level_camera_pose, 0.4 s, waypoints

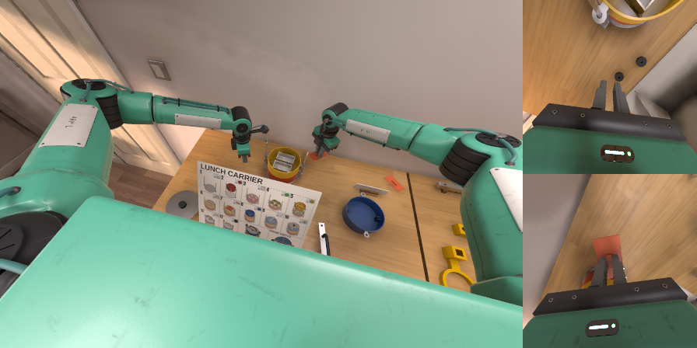R 264 619 513, 0 100 0, 45 0 -89, 11. L -73 608 472, 0 100 0, 13 0 -99, 13. Base. Camera 740, 0 84 54, 100 0 0
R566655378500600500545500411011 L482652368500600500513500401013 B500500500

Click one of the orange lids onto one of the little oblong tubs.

R546648382500600500497500400000
